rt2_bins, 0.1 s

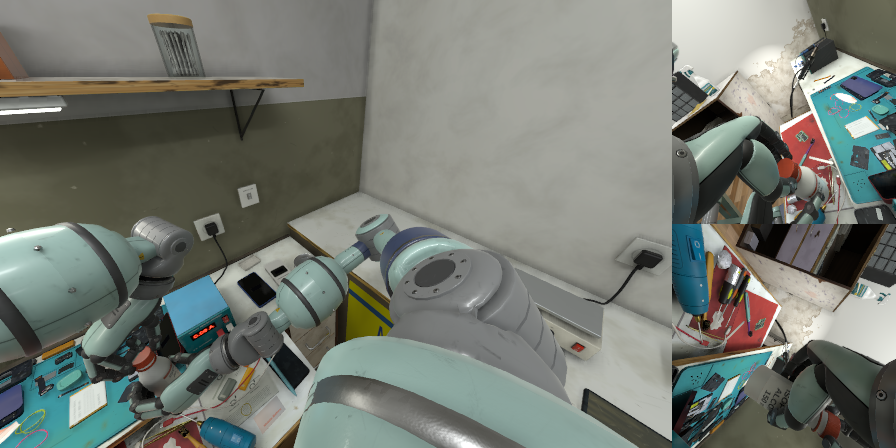R 476 -66 165, 94 22 -27, -27 95 -17, 41, tips 16 16 124, 21 73 125, 4 71 125, -13 68 121. L 482 -67 244, -1 1 -100, -4 -100 -1, 24, tips 15 -26 124, 24 -64 126, 6 -65 126, -10 -42 57. Camera 96 -76 653, 42 -71 -56, -85 -52 1

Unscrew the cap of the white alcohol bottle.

0 128 128 128 128 128 128 186 128 128 128 128 128 128 128 128 128 128 128 128 128 128 129 128 129 130 232 128 128 128 128 128 128 128 128 128 128 128 128
